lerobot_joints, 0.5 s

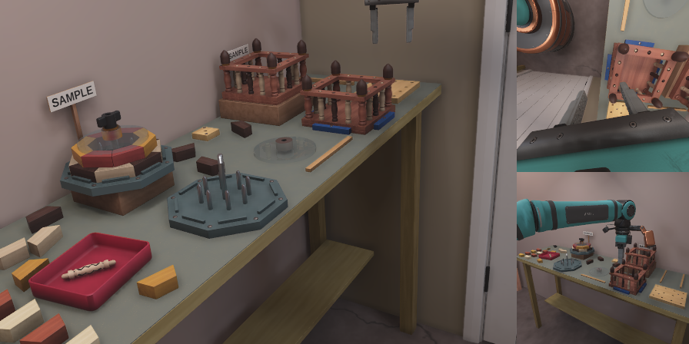R joints 4 2 87 0 91 50, 671 -43 1063, 0 0 -100, 81 59 0, 60. Camera -127 950 1324, 73 -55 -41, -63 -77 -9
{"j1.pos": 4.0, "j2.pos": 1.6, "j3.pos": 87.3, "j4.pos": -0.1, "j5.pos": 91.0, "j6.pos": 50.1, "grip.pos": 55}

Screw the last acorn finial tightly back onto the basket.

{"done": true}
